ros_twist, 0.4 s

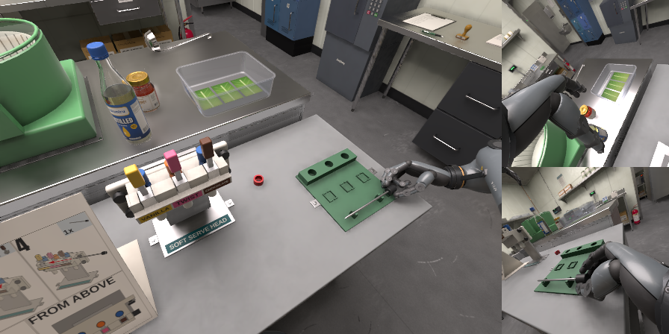R 499 -394 25, -43 80 -42, 86 50 9, 21, tips 17 28 124, 25 65 125, 6 67 125, -13 40 66. L 577 194 484, 0 0 -100, -100 0 0, 96, tips 17 13 122, 29 -106 123, 6 -107 125, -18 -107 121. Base. Head 0 50. Camera 127 0 553, 65 0 -76, 0 -100 0

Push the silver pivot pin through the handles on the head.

right_twist: {linear: {x: 0.000, y: 0.000, z: 0.000}, angular: {x: 0.00, y: 0.00, z: 0.00}}
right_gripper: {position: 0.001}
right_thumb: {thumb_x: 0.000, thumb_y: -0.002, thumb_z: -0.002}
right_index: {index_x: 0.001, index_y: -0.001, index_z: -0.002}
right_middle: {middle_x: 0.000, middle_y: -0.015, middle_z: -0.001}
right_ring: {ring_x: 0.000, ring_y: 0.000, ring_z: 0.000}
left_twist: {linear: {x: 0.000, y: 0.000, z: 0.000}, angular: {x: 0.00, y: 0.00, z: 0.00}}
left_gripper: {position: 0.096}
left_thumb: {thumb_x: 0.000, thumb_y: 0.000, thumb_z: 0.000}
left_index: {index_x: 0.000, index_y: 0.000, index_z: 0.000}
left_middle: {middle_x: 0.000, middle_y: 0.000, middle_z: 0.000}
left_ring: {ring_x: 0.000, ring_y: 0.000, ring_z: 0.000}
cmd_vel: {linear: {x: 0.000, y: 0.000}, angular: {z: 0.000}}
head: {pan: 0.00, tilt: 0.00}
